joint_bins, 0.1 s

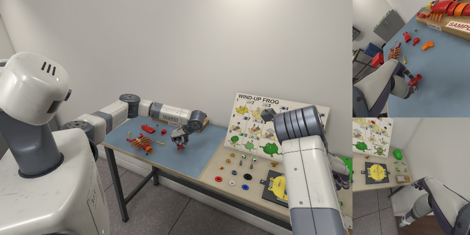R joints 93 32 -67 91 -118 94 -127, 633 -129 288, 0 0 -100, 100 0 0, 96, tips 15 -12 123, 21 106 124, 4 106 125, -13 107 122, -28 104 102. L joints 78 60 -90 89 69 -114 155, 487 464 32, 0 0 -100, 60 -80 0, 10, tips 15 -29 124, 15 -64 125, 7 -44 64, -10 -41 57, -22 -41 52. Torso joints 605. Base. Camera 228 -386 685, 24 85 -48, 96 -29 -3

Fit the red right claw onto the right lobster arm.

128 128 128 128 128 128 128 255 128 128 128 128 128 128 128 128 128 128 128 128 128 128 128 129 141 126 142 118 135 109 0 128 128 128 128 128 128 127 127 128 128 127 127 128 128 128 128 128 128 128
